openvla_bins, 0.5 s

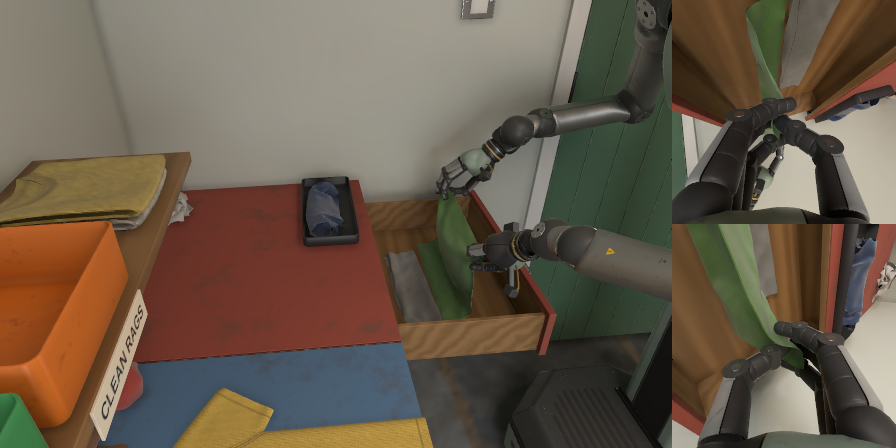R 292 -86 1324, -67 62 41, -74 -56 -36, 0, tips 0 -1 141, 23 -1 143, 0 14 149, -23 0 143. L 311 73 1100, -33 19 92, -93 -20 -29, 0, tips 0 -1 141, 23 4 142, 0 -14 149, -23 4 143. Base. Camera 1511, -3 -84 -54

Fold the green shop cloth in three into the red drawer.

147 138 137 128 132 122 0 128 128 128 128 128 128 128 128 128 128 128 128 148 138 137 125 129 127 0 128 128 128 128 128 128 128 128 128 128 128 128 128 128 128
